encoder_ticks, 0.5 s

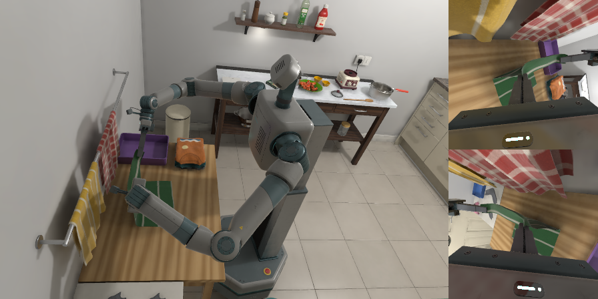R joints 64 47 -65 102 92 -58 -133, 661 -132 235, 22 66 -72, 6 -74 -67, 2. L joints 61 38 -54 88 96 -72 28, 687 113 234, 8 -69 -72, -22 -71 66, 2. Torso joints 786. Base. Camera 639 980 1238, -26 -72 -65, -96 23 13
2780,2586,1314,3203,3099,1384,530,2,2747,2475,1429,3047,3145,1223,2369,2,786,0,0,2048

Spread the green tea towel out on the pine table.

2786,2549,1305,3107,3115,1349,463,2,2756,2437,1405,2985,3108,1222,2380,2,786,0,0,2048
